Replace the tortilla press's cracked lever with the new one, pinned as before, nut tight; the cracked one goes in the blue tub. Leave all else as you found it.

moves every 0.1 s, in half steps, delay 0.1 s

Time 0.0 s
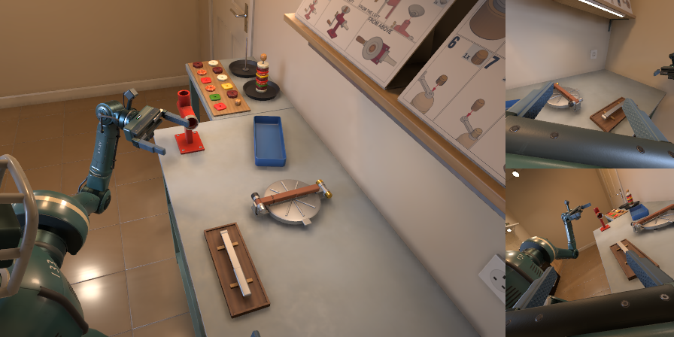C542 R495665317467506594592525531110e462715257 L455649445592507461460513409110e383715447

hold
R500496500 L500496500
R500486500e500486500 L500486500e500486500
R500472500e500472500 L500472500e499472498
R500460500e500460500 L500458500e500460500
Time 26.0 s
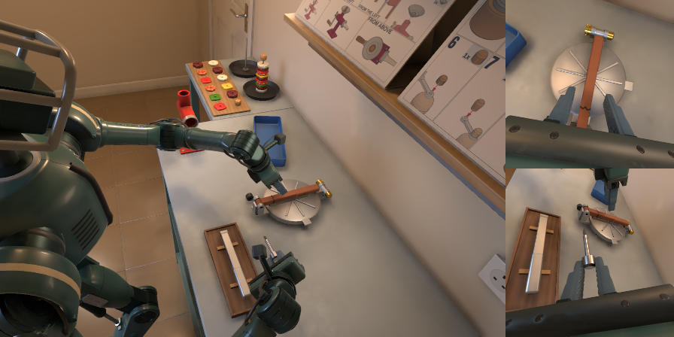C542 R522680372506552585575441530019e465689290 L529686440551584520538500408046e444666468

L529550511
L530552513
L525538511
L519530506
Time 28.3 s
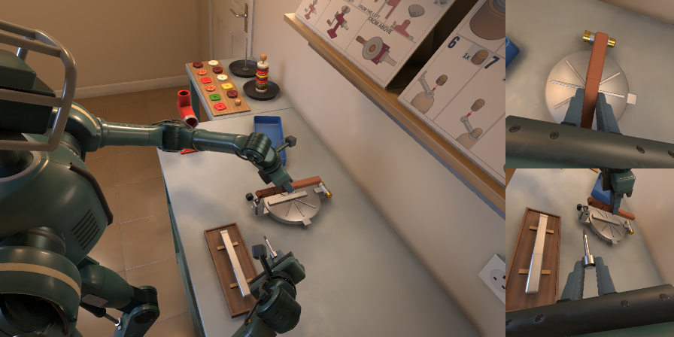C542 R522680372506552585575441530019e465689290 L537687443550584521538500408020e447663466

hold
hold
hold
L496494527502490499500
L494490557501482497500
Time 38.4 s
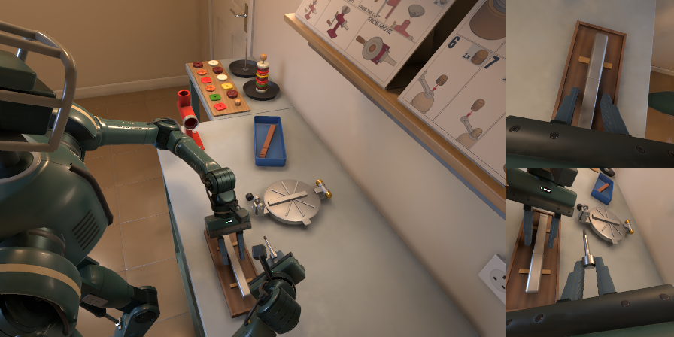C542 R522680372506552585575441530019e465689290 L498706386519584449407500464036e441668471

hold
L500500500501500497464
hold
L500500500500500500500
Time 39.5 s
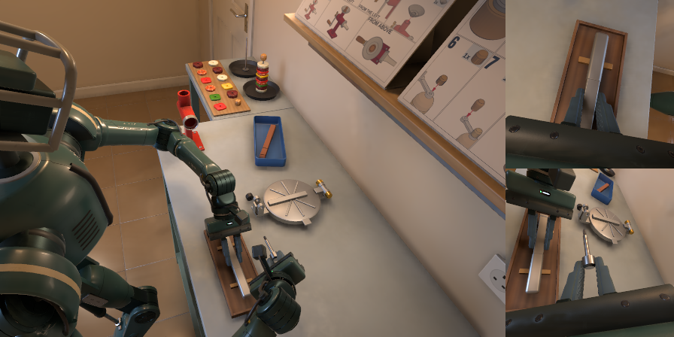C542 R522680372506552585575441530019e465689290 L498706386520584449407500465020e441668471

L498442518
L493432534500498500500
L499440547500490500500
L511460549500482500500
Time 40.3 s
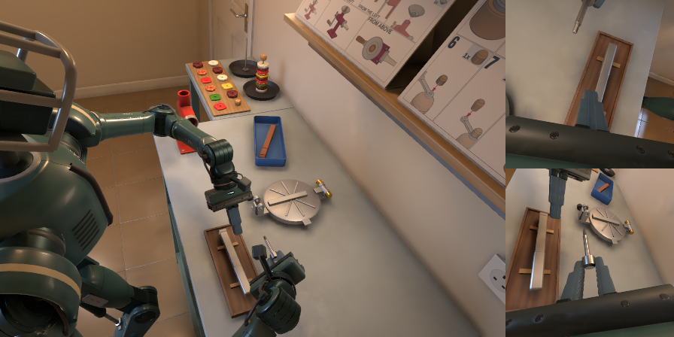C542 R522680372506552585575441530019e465689290 L500690398527584453412501452000e437660479

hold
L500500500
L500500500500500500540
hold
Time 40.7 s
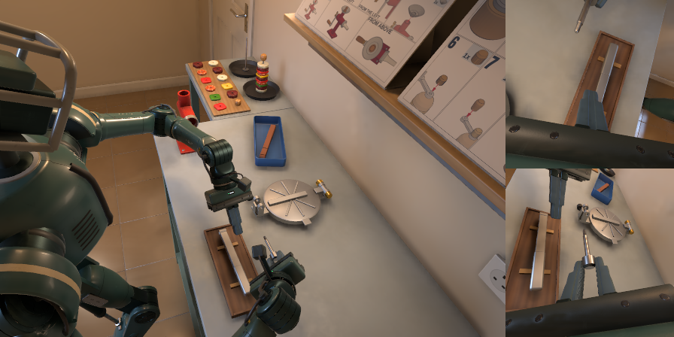C542 R522680372506552585575441530019e465689290 L500690398527584453413501451000e437660479

hold
hold
hold
hold
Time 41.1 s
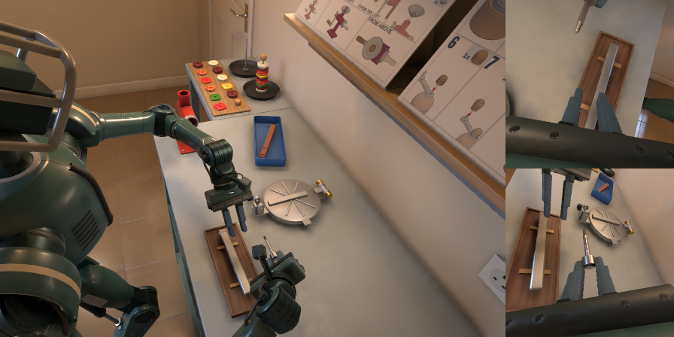C542 R522680372506552585575441530019e465689290 L500690398527584453413501451028e437660479

hold
hold
L497502499500502500500
L486512490500512500500
L473526477500522500496
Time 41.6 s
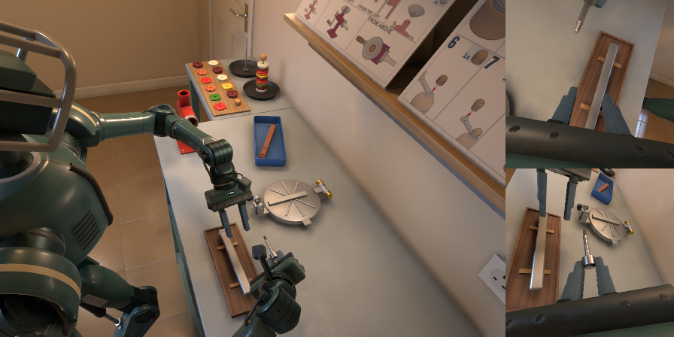C542 R522680372506552585575441530019e465689290 L499691398527584452412501452040e437660479

L480542467499520503500
L494552464499510503500
L504548469500504500500
L506540475
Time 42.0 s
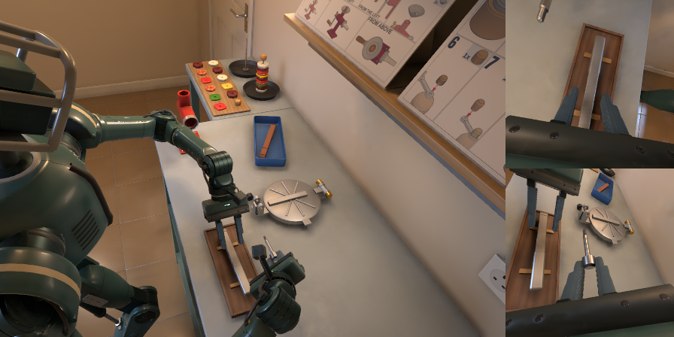C542 R522680372506552585575441530019e465689290 L496700391520584449407499463036e438665475

L507528483
L504522488
L504512492
hold
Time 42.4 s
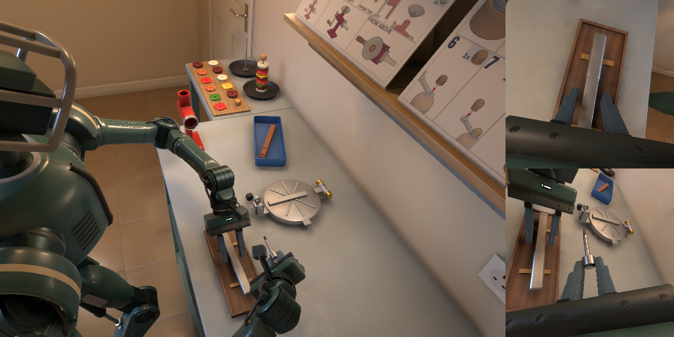C542 R522680372506552585575441530019e465689290 L497706387520584449407500463036e440668472

hold
L500500500500500500464
hold
hold
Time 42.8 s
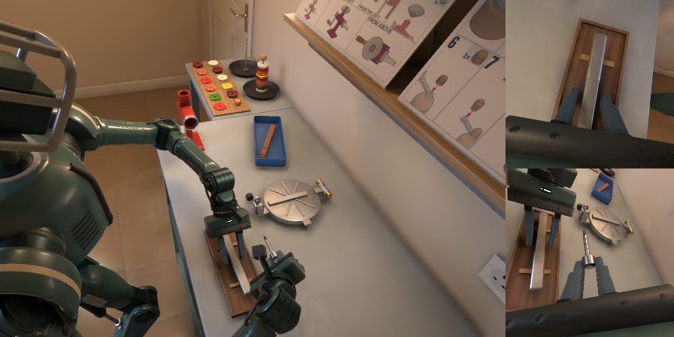C542 R522680372506552585575441530019e465689290 L497706387520584449407500463031e440668472

hold
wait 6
L499500503
hold
hold
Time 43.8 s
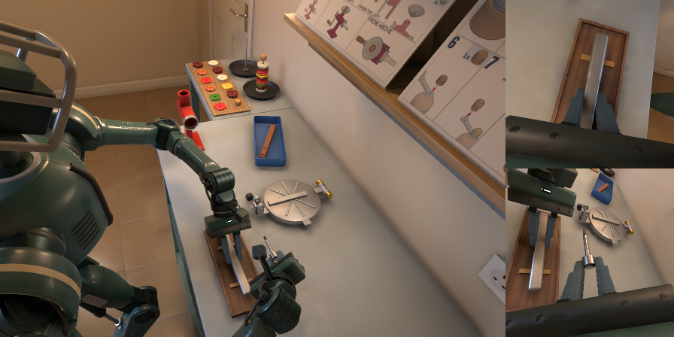C542 R522680372506552585575441530019e465689290 L497706387520584449407500463020e440668472

hold
L501490502
L501478502
L499460504
L496450512
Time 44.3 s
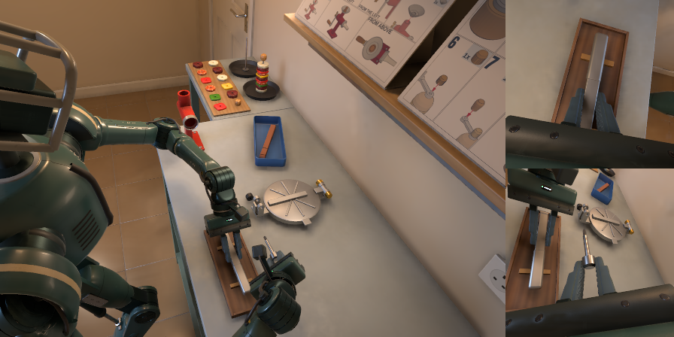C542 R522680372506552585575441530019e465689290 L497703388520584450407500463020e440666473

L497440528
L499438540500496500500
L509454544498484501500
L518474540497472499500
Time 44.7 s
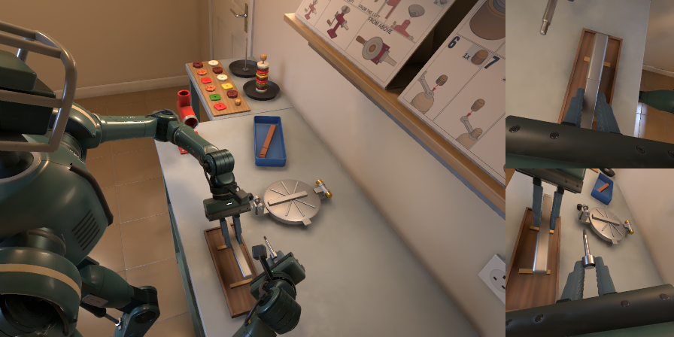C542 R522680372506552585575441530019e465689290 L497693393521584450408500462020e439661477

L529488541499464498500
L531492542500464500500
L533492541500464500500
L534492543500462500500
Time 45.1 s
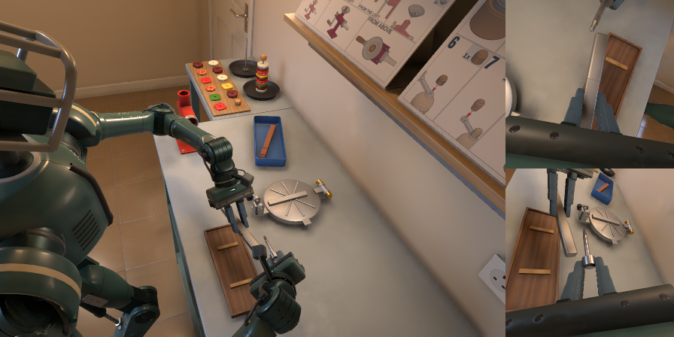C542 R522680372506552585575441530019e465689290 L503689403533584457421500439020e436659481

L532492544500462500500
L532494544499464498500
L534494543499464498500
L534494543500464500500
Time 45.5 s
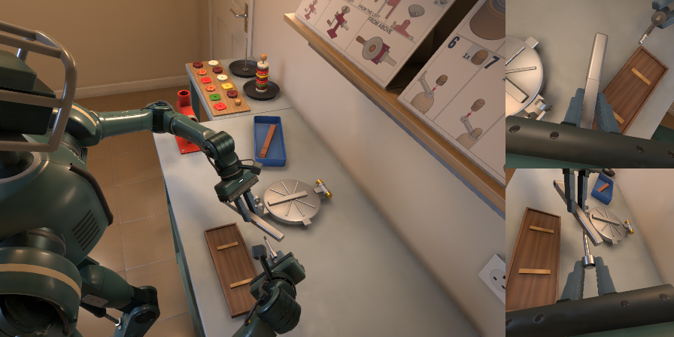C542 R522680372506552585575441530019e465689290 L509688411543584466438500422020e435659482

L534492543500464500500
L533492541500464500500
L533492540499462498500
L532492538499464498500
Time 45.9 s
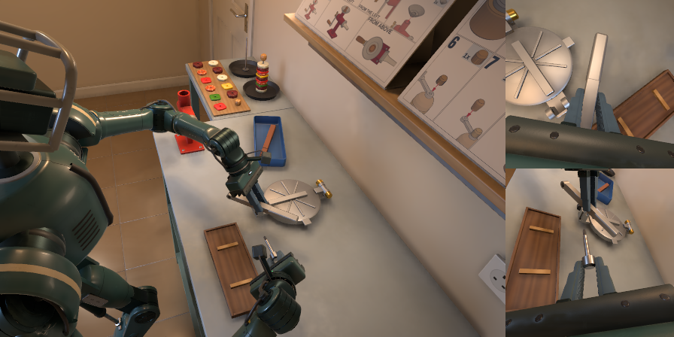C542 R522680372506552585575441530019e465689290 L516688420550584479461500408020e436658481

L531494536500464500500
L532494538500464500500
L533492535500464500500
L533492535499464498500
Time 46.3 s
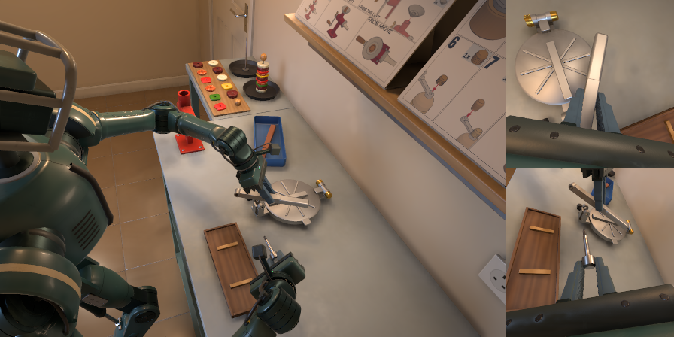C542 R522680372506552585575441530019e465689290 L523687428554584493487500401020e438657479

L533492535501464497500
L531494536502464499500
L531492536500464500500
L531492534500466500500
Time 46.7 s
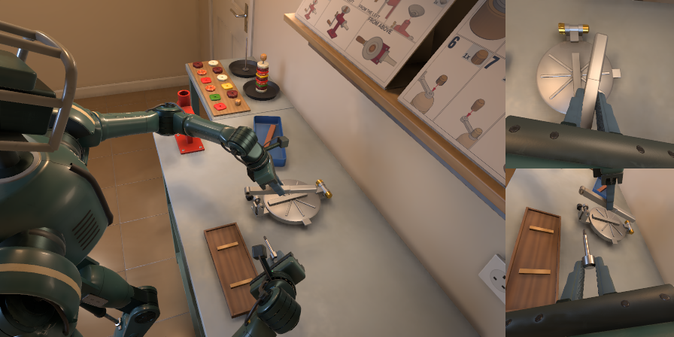C542 R522680372506552585575441530019e465689290 L530686436554584508515500401020e443656475

L527492529500470500500
L520494521499476498500
L510496511501486497500
L503496503
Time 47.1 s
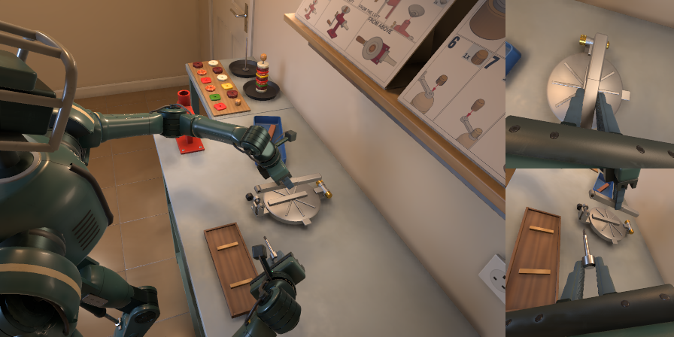C542 R522680372506552585575441530019e465689290 L536685442550584519536500407020e447655471

hold
hold
L500506500487500494500
L500514500473500488500
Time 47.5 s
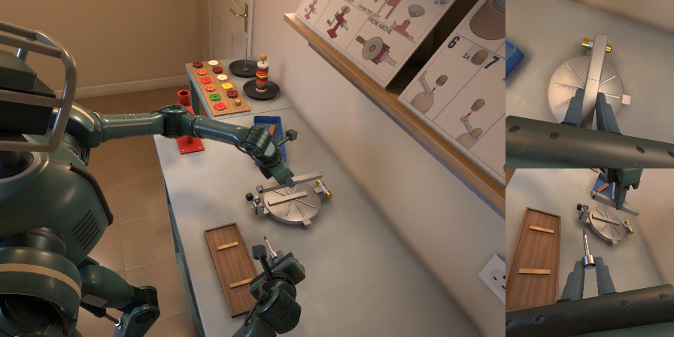C542 R522680372506552585575441530019e465689290 L537685443550584521538500408020e448655471

L500518500468500486500
L502516499468500486500
L502516499468500488500
L500514500471500489500
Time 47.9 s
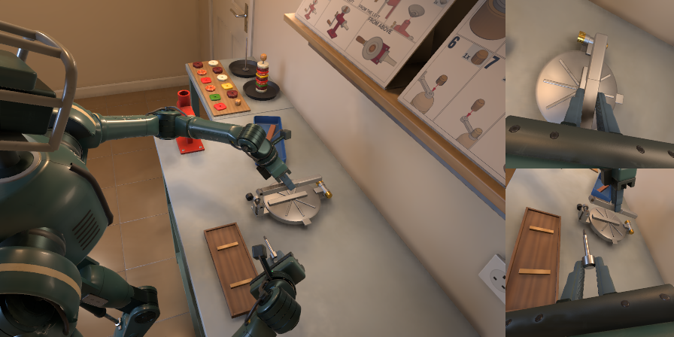C542 R522680372506552585575441530019e465689290 L537689443558582503537477410020e441660475

L500514500482500491500
L498514501
L498512501499500498500
L498510501
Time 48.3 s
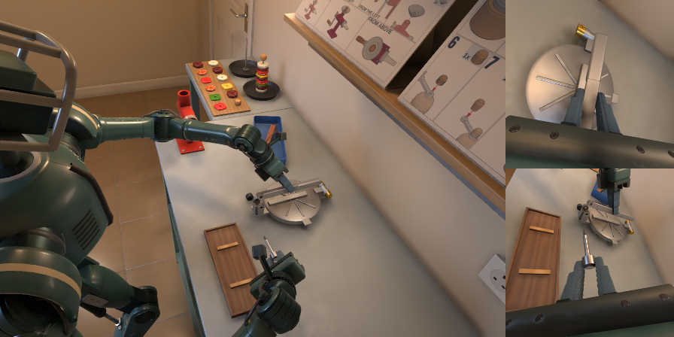C542 R522680372506552585575441530019e465689290 L537693443562578492535463414020e436665477

L497504503503500501500
L498500505508500504500
L499498504519500506500
L498500501531500510500
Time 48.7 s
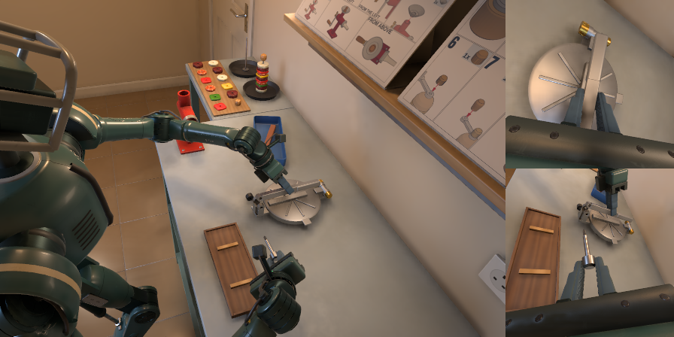C542 R522680372506552585575441530019e465689290 L537694444561579495536467413020e438664477

L498500501536500513500
L500502500534502514500
L500506500529502511500
L500510500522500507500
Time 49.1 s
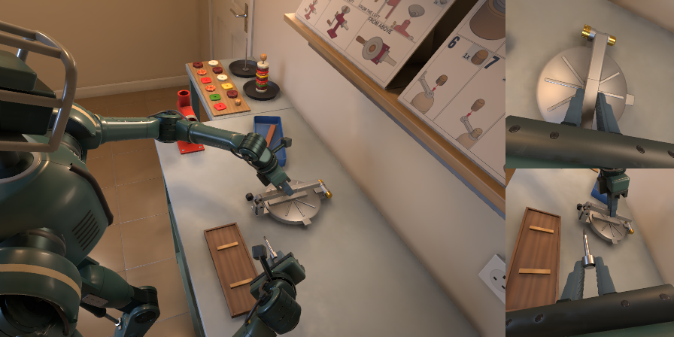C542 R522680372506552585575441530019e465689290 L537695443554583512538489408020e443661473

L499514498
L499512498
L499510498
L499506498
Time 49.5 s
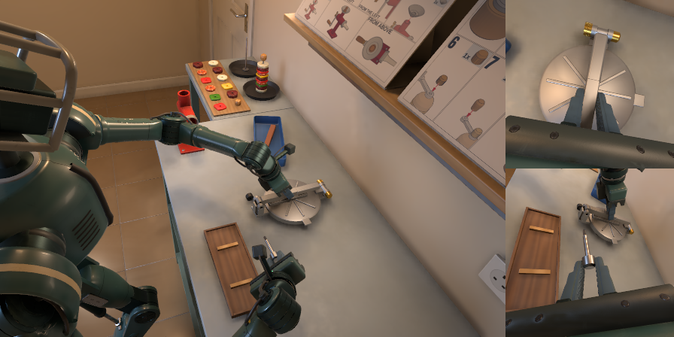C542 R522680372506552585575441530019e465689290 L537697443551584521538500408020e446661470

L497502497
L494498496
L493496498
L495496498
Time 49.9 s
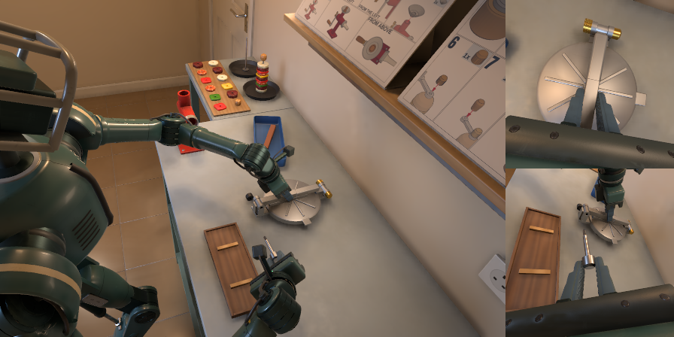C542 R522680372506552585575441530019e465689290 L537699443551584520538499407020e445661470

L495496498501500502500
hold
hold
L499496498
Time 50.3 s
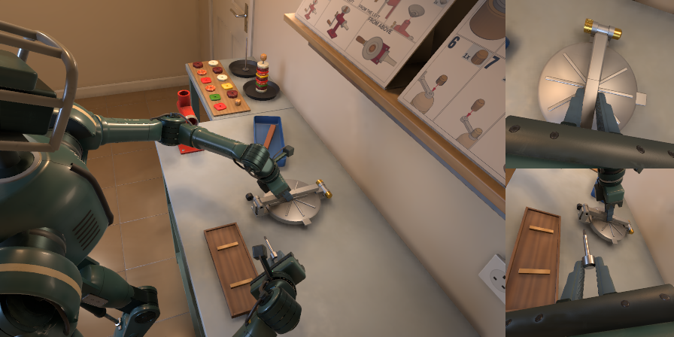C542 R522680372506552585575441530019e465689290 L537699443551584521538500408020e445661470

L502500499501500502518
L502498499500500500500
hold
hold
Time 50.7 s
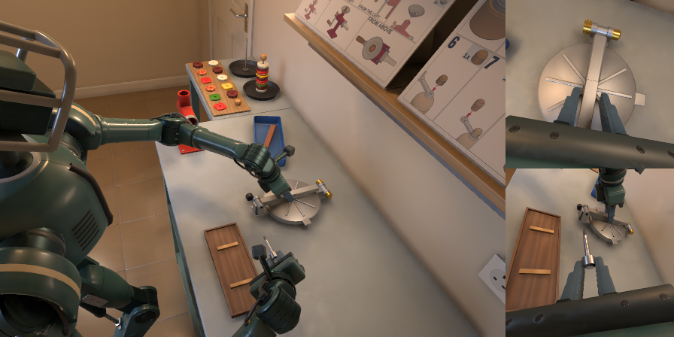C542 R522680372506552585575441530019e465689290 L537698443551584521538500408036e446661470

L500498500
L500476500
L498452501500502500500
L491442505501508502500
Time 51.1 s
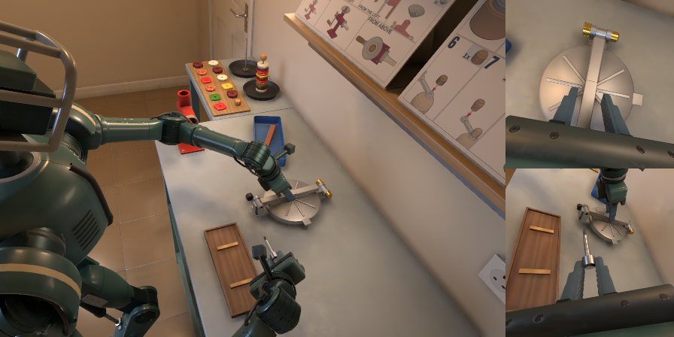C542 R522680372506552585575441530019e465689290 L537695443551584521538500408038e446660470

L483448506499516504503
L479466505500524506500
L479484505499530509500
L479498505499534511500
